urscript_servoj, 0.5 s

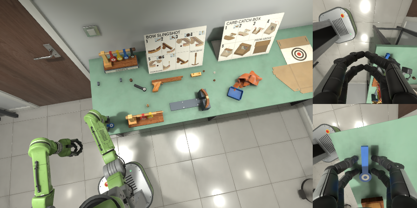R joints 1 -4 38 62 39 -117 65, 499 -204 869, 0 0 -100, 89 -46 0, 30, tips 18 -23 147, 18 23 147, -18 23 146, -18 -23 146. L joints -26 -21 73 59 68 -137 -115, 415 -35 1013, -8 -25 -97, 95 -30 0, 0, tips 19 6 146, 18 -7 146, -18 -8 146, -18 5 146. Torso joints 832. Base. Camera 165 -417 2052, 25 -14 -96, -47 -88 0
servoj([0.0143, -0.0744, 0.6567, 1.0774, 0.6818, -2.0409, 1.1429]) # right
rq_move(194) # right
set_thumb([0.018, -0.023, 0.147]) # right
set_index([0.018, 0.023, 0.147]) # right
set_middle([-0.018, 0.023, 0.146]) # right
set_ring([-0.018, -0.023, 0.146]) # right
servoj([-0.4495, -0.3727, 1.2665, 1.0317, 1.1783, -2.3957, -2.0067]) # left
rq_move(255) # left
set_thumb([0.019, 0.006, 0.146]) # left
set_index([0.018, -0.007, 0.146]) # left
set_middle([-0.018, -0.008, 0.146]) # left
set_ring([-0.018, 0.005, 0.146]) # left
set_torso([0.832])
set_base([0.000, 0.000, 0.0000])

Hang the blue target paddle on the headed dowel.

servoj([0.0146, -0.0714, 0.6481, 1.0756, 0.6733, -2.0244, 1.1338]) # right
rq_move(212) # right
set_thumb([0.018, -0.018, 0.147]) # right
set_index([0.018, 0.017, 0.147]) # right
set_middle([-0.018, 0.019, 0.146]) # right
set_ring([-0.018, -0.018, 0.146]) # right
set_thumb([0.019, 0.003, 0.145]) # left
set_index([0.018, -0.004, 0.144]) # left
set_middle([-0.018, -0.005, 0.144]) # left
set_ring([-0.018, 0.001, 0.145]) # left
